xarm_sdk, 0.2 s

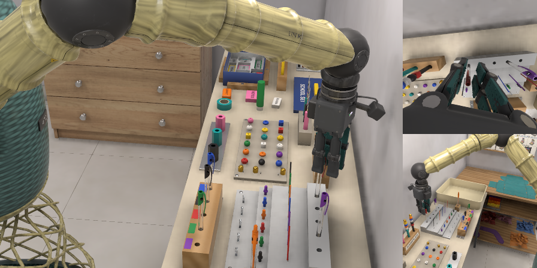R 818 -180 132, 0 0 -100, -49 -87 0, 22. Camera 598 -1084 744, -3 85 -52, 100 3 0
arm.set_servo_cartesian([817.9, -180.3, 131.6, -179.9, -0.2, -29.2])
arm.set_gripper_position(165)

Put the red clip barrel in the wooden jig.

arm.set_servo_cartesian([818.1, -180.4, 131.3, -179.9, -0.2, -29.3])
arm.set_gripper_position(0)
